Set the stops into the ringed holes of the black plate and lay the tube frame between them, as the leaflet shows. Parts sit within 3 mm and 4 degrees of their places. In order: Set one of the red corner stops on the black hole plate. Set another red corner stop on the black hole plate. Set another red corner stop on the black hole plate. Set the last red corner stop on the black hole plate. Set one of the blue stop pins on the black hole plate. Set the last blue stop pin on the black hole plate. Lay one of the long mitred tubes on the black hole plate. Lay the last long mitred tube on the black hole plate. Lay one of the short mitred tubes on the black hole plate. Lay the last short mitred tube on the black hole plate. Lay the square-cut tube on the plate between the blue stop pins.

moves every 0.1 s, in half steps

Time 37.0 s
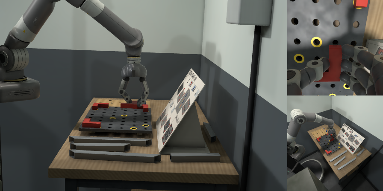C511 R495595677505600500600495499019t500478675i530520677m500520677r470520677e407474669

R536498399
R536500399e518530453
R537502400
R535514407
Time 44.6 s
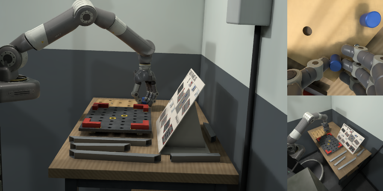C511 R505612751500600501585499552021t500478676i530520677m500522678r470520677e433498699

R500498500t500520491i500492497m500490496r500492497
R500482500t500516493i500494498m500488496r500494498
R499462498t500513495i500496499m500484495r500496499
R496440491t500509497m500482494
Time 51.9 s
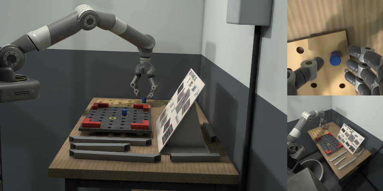C511 R505608776500600500596500473043t500466676i530531678m500532678r470532678e432504719

R500524500t500509500i500492500m500491500r500492500
R500512500t500508500i500493500r500493500
R500506500t500507498i500497499m500497499r500497499
R500504500t500503500i500498500m500497500r500498500
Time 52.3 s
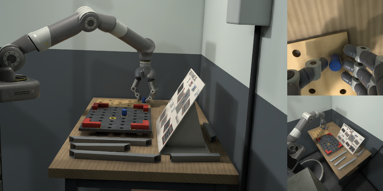C511 R505611776500600500596500474026t500475676i530524678m500524678r470524678e433506719

Rt500504500i500496500m500496500r500496500
Rt500503501i500497501r500497501
R500500500i500496500m500496500r500496500
Rt500505498i500498499m500497499r500498499
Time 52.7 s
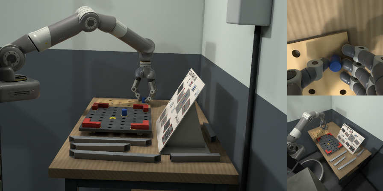C511 R505612776500600500596500474021t500477676i530521678m500522678r470521678e433506719

Rt500515494i500494498m500492497r500494498
R500498500t500521491i500492497m500489496r500492497
R500482500t500517493
R499462498t500513495i500495499m500483495r500495499
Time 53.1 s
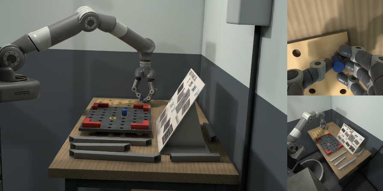C511 R505610776500600500596500474018t500484673i530513675m500526679r470514675e433505719

R496438491t500509497i500498500m500483495r500498500
R491424477t500506498i500500501m500485496r500500501
R483434448500506500500t500504499i500502501m500486496r500502501
R474454421500510500500t500503500i500503501m500488497r500503501
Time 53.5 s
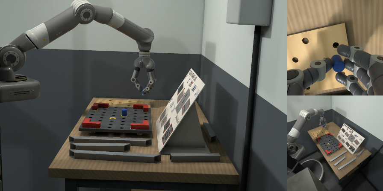C511 R503596771501600500596499472019t500484674i530512676m500525679r470512676e428495714

R467476404500514500500t500501500i500504501m500489497r500504501e468438434
R463492399500516503500t500501500i500504501m500490497r500504501
R464500396500516503500t500500499m500492498r500504501
R465500398498516501500t500500499i500503501
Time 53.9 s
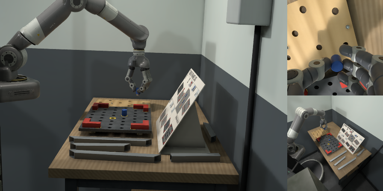C511 R495593748501600500592500461020t500480676i530516677m500523679r470517677e420482700

R464498396498518501500t500501500
R464500396500518500500t500504499i500500501m500492497r500499500
R465500395500516500500t500508498i500498500m500491497r500498500
R465500395500516503500t500509497i500497499m500491497
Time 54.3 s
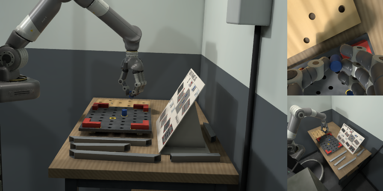C511 R488593725501600500586499449019t500479676i530517678m500522678r470517677e409473691

R464500396500516503500r500498500e462476460
R464500396498516501500t500506498i500499500m500492498r500499500e461478462
R464498396498518501500t500504499i500501500m500492498r500501500
R465498398498518501500t500503499m500493498
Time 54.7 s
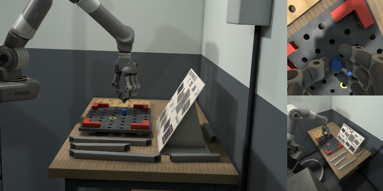C511 R479593702501600500579499439019t500480676i530516677m500523679r470516677e400467683

R465500398498516501500t500502500i500502501r500502501
R465504398500514500500
R467518408500512500500t500502499m500494498
R473532424498508501500t500502499i500501500r500501500
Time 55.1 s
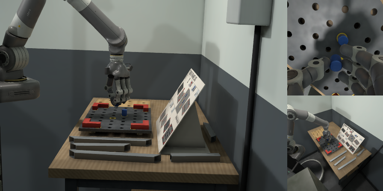C511 R472595680501600500572499430020t500479676i530517678m500522679r470518678e394464678

R485540454498504501500m500495499
R495536482i500501500r500501500
R498522497
Rt500503499
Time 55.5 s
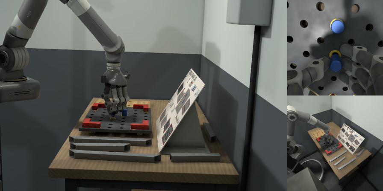C511 R470602674500600500570500429020t500478676i530518678m500522679r470518678e397466675

hold
hold
R500502503
R498508501499500498500
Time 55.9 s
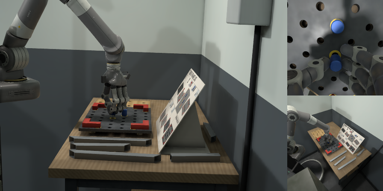C511 R470603674500600499570499429020t500478676i530518678m500522679r470519678e397466675

R498512501
R500512500
R500512500
R500512500
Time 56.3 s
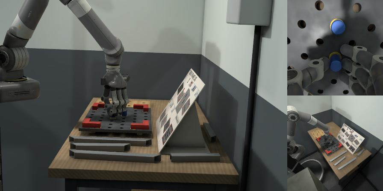C511 R470605674501600499570498429020t500478676i530518678m500522679r470519678e398467675

R500510500
R500508500
hold
hold
Rt500502499m500496499
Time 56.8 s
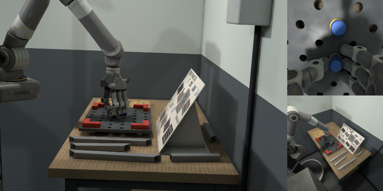C511 R470607674501600499570498429020t500478676i530518678m500522679r470519678e399468675

Rt500501500m500499500
R498498501t500499500i500501500m500501500r500501500
R498494501t500498500i500503500m500502500r500503500
R500480500t500496500i500504500m500503500r500504500e488492496
R500464497t500499500i500501500m500499500r500501500e477488499
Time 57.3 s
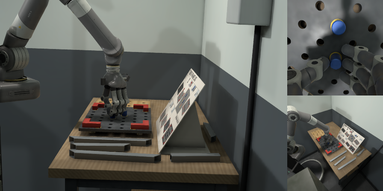C511 R470604674501600499570498429025t500476676i530521678m500524679r470521678e398467675

R500454490t500495500i500504500m500504500r500504500e472486502
R502450479t500489499i500511500m500509499r500511500
R505460445500504500500
R509476413500510500500m500506499
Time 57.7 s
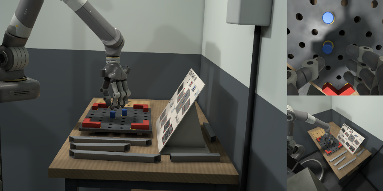C511 R470594665502600499569498427042t500467676i530530678m500532678r470531678e392464674

R511490397501518502500t500497500
R511498394501524502500
R510500393500526500500
R511500390500528500500
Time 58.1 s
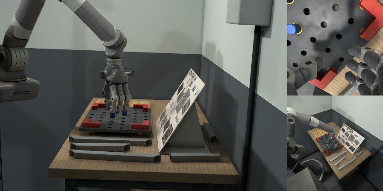C511 R473594642501600499554499416045t500465676i530532678m500533678r470532678e394467667

R511500390500528500500m500499500e518522456
R510500393498528501500e517526454
R510500393498528501500
R510500393499526498500
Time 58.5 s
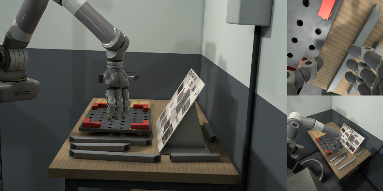C511 R475594618500600500535500406044t500465676i530532678m500532678r470532678e399473657

R512500392499526498500
R510500393500528500500
R510500393500528500500
R510502393499526498500
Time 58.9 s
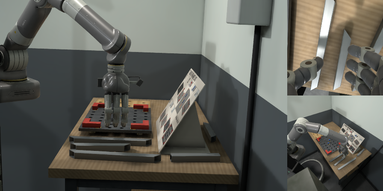C511 R477594593499600500515500401044t500465676i530532678m500532678r470532678e404482647

R510502393499526498500
R510504393500526500500e522562445
R510518403500522500500e520568445
R507534417499516498500
